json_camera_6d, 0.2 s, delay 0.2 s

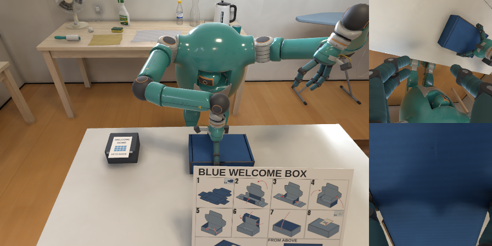R 119 114 924, 0 77 64, -1 -64 77, 126, tips 0 -90 136, 12 90 136, -12 91 135. L 423 -138 801, -32 71 63, -88 1 -47, 64, tips 0 41 145, 12 -40 146, -12 -41 146. Base. Camera 734, 1 -77 -64
{"right": {"position": [0.119, 0.114, 0.924], "rotation": [-1.000, 0.010, -0.005, -0.010, -0.644, 0.765], "gripper": 0.126, "thumb": [0.000, -0.090, 0.136], "index": [0.012, 0.090, 0.136], "middle": [-0.012, 0.091, 0.135]}, "left": {"position": [0.423, -0.138, 0.801], "rotation": [0.340, 0.704, -0.623, -0.883, 0.012, -0.468], "gripper": 0.064, "thumb": [0.000, 0.041, 0.145], "index": [0.012, -0.040, 0.146], "middle": [-0.012, -0.041, 0.146]}, "base": [0.000, 0.000, 0.000]}

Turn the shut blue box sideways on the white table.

{"right": {"position": [0.118, 0.114, 0.921], "rotation": [-1.000, 0.009, -0.005, -0.010, -0.639, 0.769], "gripper": 0.126, "thumb": [0.000, -0.088, 0.137], "index": [0.012, 0.085, 0.140], "middle": [-0.012, 0.089, 0.136]}, "left": {"position": [0.423, -0.137, 0.800], "rotation": [0.340, 0.705, -0.623, -0.883, 0.012, -0.468], "gripper": 0.064, "thumb": [0.000, 0.041, 0.145], "index": [0.012, -0.040, 0.146], "middle": [-0.012, -0.040, 0.146]}, "base": [0.000, 0.000, 0.000]}
